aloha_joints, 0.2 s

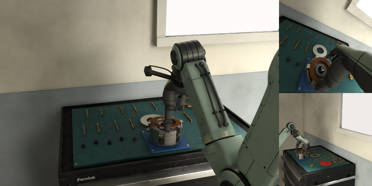R joints 0 8 127 -10 -105 25, 547 -8 74, -5 14 -99, 88 -46 -11, 72, tips 20 -5 148, 20 118 150, 8 54 77, -13 51 69. Torso joints 747. Base. Camera -142 362 476, 87 -34 -37, -37 -93 0
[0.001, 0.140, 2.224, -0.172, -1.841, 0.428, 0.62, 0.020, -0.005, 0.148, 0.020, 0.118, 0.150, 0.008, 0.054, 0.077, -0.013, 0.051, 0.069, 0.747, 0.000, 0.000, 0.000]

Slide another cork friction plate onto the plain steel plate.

[0.020, 0.153, 2.200, -0.139, -1.864, 0.431, 0.49, 0.020, 0.000, 0.149, 0.020, 0.114, 0.150, 0.008, 0.054, 0.077, -0.013, 0.051, 0.068, 0.747, 0.000, 0.000, 0.000]
